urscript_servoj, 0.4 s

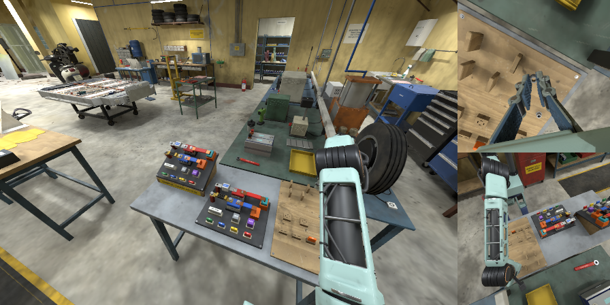R joints -7 64 -32 53 31 69 -64, 692 -76 68, 1 0 -100, 69 -72 0, 12. Torso joints 399. Base. Camera 2 167 691, 75 30 -59, 37 -93 0
servoj([-0.1239, 1.1215, -0.5621, 0.9329, 0.5426, 1.2041, -1.1151])
rq_move(233)
set_torso([0.399])
set_base([0.000, 0.000, 0.0000])

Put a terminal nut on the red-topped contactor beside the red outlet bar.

servoj([-0.2611, 0.9423, -0.4886, 1.1765, 0.4309, 1.1250, -1.4301])
rq_move(255)
set_base([0.000, 0.000, 0.0001])
